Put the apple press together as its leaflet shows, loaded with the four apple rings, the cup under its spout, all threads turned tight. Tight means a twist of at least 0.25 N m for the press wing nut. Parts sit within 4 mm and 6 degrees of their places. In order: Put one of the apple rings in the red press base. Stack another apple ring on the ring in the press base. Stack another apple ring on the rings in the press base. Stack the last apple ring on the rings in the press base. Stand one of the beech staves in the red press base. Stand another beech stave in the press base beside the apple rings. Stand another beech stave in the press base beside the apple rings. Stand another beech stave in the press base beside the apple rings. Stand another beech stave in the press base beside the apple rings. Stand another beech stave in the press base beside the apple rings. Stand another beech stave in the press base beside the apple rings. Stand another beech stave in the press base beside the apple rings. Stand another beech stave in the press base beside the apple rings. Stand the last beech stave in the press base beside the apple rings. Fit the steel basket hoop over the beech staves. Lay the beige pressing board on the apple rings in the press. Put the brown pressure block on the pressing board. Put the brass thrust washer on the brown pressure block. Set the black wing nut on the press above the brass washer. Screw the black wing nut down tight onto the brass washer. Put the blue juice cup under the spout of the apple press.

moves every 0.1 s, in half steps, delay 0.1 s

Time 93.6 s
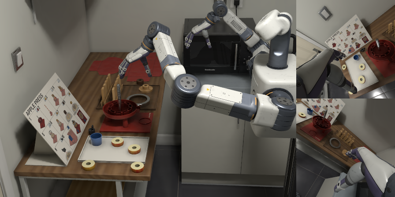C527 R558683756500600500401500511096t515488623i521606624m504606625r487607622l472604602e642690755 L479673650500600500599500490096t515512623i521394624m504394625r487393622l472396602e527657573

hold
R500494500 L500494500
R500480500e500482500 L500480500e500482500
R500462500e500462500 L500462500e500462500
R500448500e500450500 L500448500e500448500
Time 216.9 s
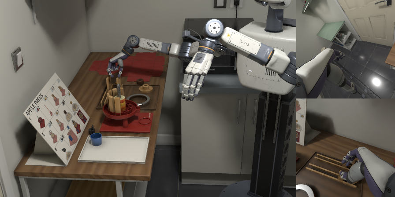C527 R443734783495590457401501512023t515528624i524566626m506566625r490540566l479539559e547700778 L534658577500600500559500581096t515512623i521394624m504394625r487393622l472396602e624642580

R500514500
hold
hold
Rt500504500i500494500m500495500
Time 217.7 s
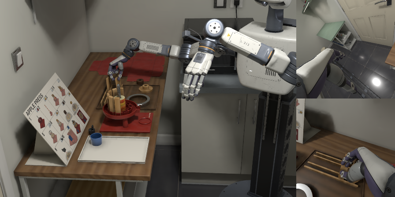C527 R443737783495590457401500512015t515530624i524559626m506560625r490540566l479539559e547701777 L534658577500600500559500581096t515512623i521394624m504394625r487393622l472396602e624642580

Ri500493500m500495500
Ri499493499m500495500
Rm500495500
Rt500502500i499498499m501500500
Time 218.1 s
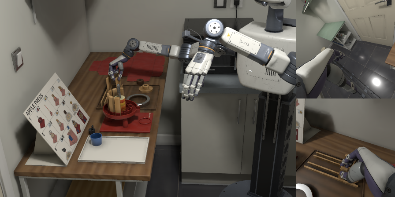C527 R443737783495590457401500512011t514528624i524552626m506553625r490540566l479539559e547701777 L534658577500600500559500581096t515512623i521394624m504394625r487393622l472396602e624642580

Rt501513497i499495498m500497498r500500499l500501499
Rt503522493i498491496m499493495r500500497l500500498
Rt503527490i497487495m499490494l501500497
Rr500500497l501500497
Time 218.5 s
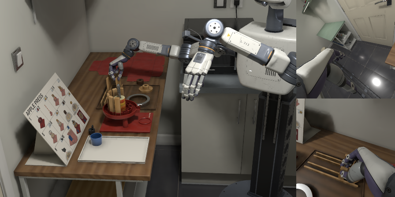C527 R443737783495590457401500512007t515531624i525552626m506553624r490540564l479539557e547701777 L534658577500600500559500581096t515512623i521394624m504394625r487393622l472396602e624642580

Ri496486494m500490495r500500497
Rr500500497l500500498
Ri495486494r500500497l500500498
hold
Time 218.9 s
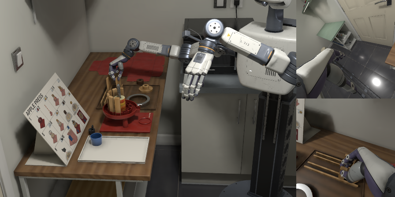C527 R443737783495590457401500513007t515531624i524552626m508552624r490540560l479539554e547701777 L534658577500600500559500581096t515512623i521394624m504394625r487393622l472396602e624642580

Rr500501497l500501498
R500488500e502490506
R500466500e503484510
R501440494r499501498l500501499e508478514
R503420485500504500500
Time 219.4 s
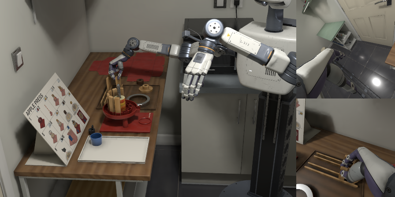C527 R443733783495590457401500513007t514531624i523552626m508553625r491541558l479540552e547698779 L534658577500600500559500581096t515512623i521394624m504394625r487393622l472396602e624642580

R509416463500510500500
R514424433500518500500r500502499l500501499
R520438411500526500500e530524502
R520442399498528501500e521528494
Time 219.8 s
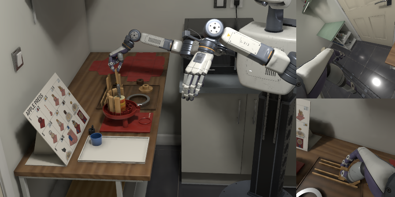C527 R445718774491590458402500521007t514531624i523552626m508553625r490542556l478541551e552698782 L534658577500600500559500581096t515512623i521394624m504394625r487393622l472396602e624642580

R521444396498530501500
R521446396500528500500
R521446396500530500500
R521444396500530500500
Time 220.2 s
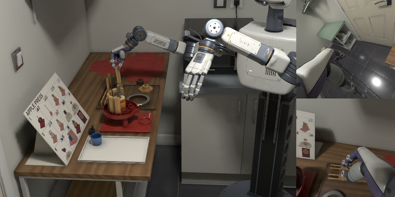C527 R448707754482590461408499540007t514531624i523552626m508553625r490543556l478542551e553700781 L534658577500600500559500581096t515512623i521394624m504394625r487393622l472396602e624642580

R520442391500530500500
R519446394500528500500
R519446394500528500500e435456484
R519444394500528500500e423440479
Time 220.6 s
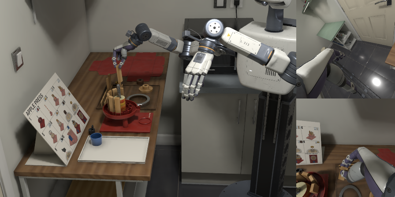C527 R452696734474590466418498558007t514531624i523552626m508553625r490543556l478542551e542694778 L534658577500600500559500581096t515512623i521394624m504394625r487393622l472396602e624642580

R521444396499530498500
R521444393499530498500
R519446394500530500500
R521448393500528500500
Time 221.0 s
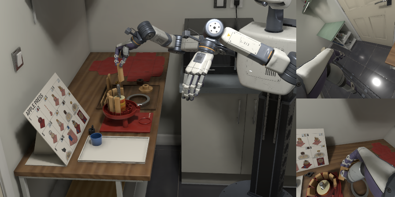C527 R456685713467590471432498573007t514531624i523552626m508553625r490543556l478542551e525679770 L534658577500600500559500581096t515512623i521394624m504394625r487393622l472396602e624642580

R520462399500528500500t504525491m498489494
R520482404500526500500
R515518421500522500500
R511556439499516498500
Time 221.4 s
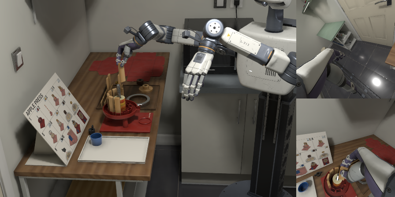C527 R460679694462590478446497584007t515531624i523552626m509552624r490543556l478542551e513661757 L534658577500600500559500581096t515512623i521394624m504394625r487393622l472396602e624642580

R506588462499510498500
R502606483
R502612496500502500500
R500606500i497487495
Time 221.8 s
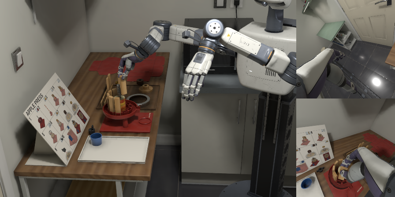C527 R461697687461590481452497588007t515531624i523552626m509552624r490543556l478542551e511659754 L534658577500600500559500581096t515512623i521394624m504394625r487393622l472396602e624642580

R500586500
R500560500e499496496
R500534500e500494497
R500514500e502494499
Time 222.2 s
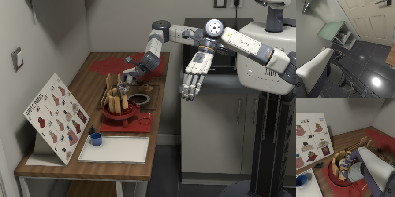C527 R461712687461590481452497588007t515531624i523552626m509552624r490543556l478542551e510659753 L534658577500600500559500581096t515512623i521394624m504394625r487393622l472396602e624642580

hold
Rm496488493
hold
R500500500i498487494m498489494
